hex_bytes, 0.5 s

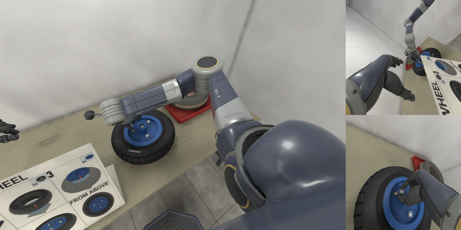R -191 499 385, 0 100 0, -5 0 100, 5, tips 15 31 124, 16 58 125, 6 45 63, -10 42 56, -22 42 51. L -448 314 161, 25 86 45, -74 47 -48, 96, tips 15 12 123, 21 -105 125, 4 -106 125, -13 -107 122, -29 -105 102. Base. Camera 1456, 0 74 67, 100 0 0

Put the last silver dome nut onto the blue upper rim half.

7FF8128DC800800800FFF800800800800800800800800800800800800800800800800800800800800800000800800800800800800800800800800800800800800800800800800
